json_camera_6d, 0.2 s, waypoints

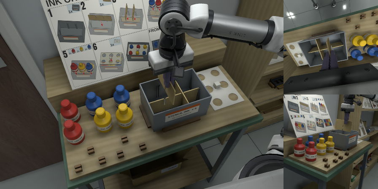R 81 -36 676, 4 61 79, -94 28 -17, 2. Camera 716, -5 -61 -79
{"arm": {"position": [0.081, -0.036, 0.676], "rotation": [0.326, 0.742, -0.585, -0.944, 0.283, -0.168], "gripper": 0.002}}

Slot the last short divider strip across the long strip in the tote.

{"arm": {"position": [0.081, -0.029, 0.685], "rotation": [0.326, 0.738, -0.591, -0.944, 0.286, -0.164], "gripper": 0.000}}
